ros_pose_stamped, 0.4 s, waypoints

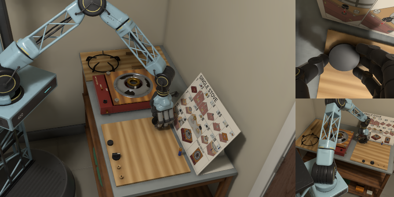R 691 353 40, 0 -1 -100, 76 -65 1, 67, tips 0 -47 176, 30 32 178, 0 44 178, -30 31 178. Base. Camera 999 -851 1247, -23 72 -65, 93 37 8
pose: {position: {x: 0.6906, y: 0.3532, z: 0.0396}, orientation: {x: 0.908, y: 0.419, z: 0.000, w: 0.004}}
gripper: {position: 0.0675}
thumb: {thumb_x: 0.0000, thumb_y: -0.0467, thumb_z: 0.1755}
index: {index_x: 0.0303, index_y: 0.0317, index_z: 0.1778}
middle: {middle_x: 0.0000, middle_y: 0.0440, middle_z: 0.1778}
ring: {ring_x: -0.0303, ring_y: 0.0305, ring_z: 0.1775}
base: {forward: 0.0000, left: 0.0000, turn_left: 0.000}

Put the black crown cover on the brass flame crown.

pose: {position: {x: 0.6291, y: 0.3182, z: 0.0396}, orientation: {x: 0.961, y: 0.278, z: -0.001, w: 0.002}}
gripper: {position: 0.0649}
thumb: {thumb_x: 0.0000, thumb_y: -0.0452, thumb_z: 0.1752}
index: {index_x: 0.0303, index_y: 0.0297, index_z: 0.1785}
middle: {middle_x: 0.0000, middle_y: 0.0444, middle_z: 0.1774}
ring: {ring_x: -0.0303, ring_y: 0.0299, ring_z: 0.1783}
base: {forward: 0.0000, left: 0.0001, turn_left: 0.000}
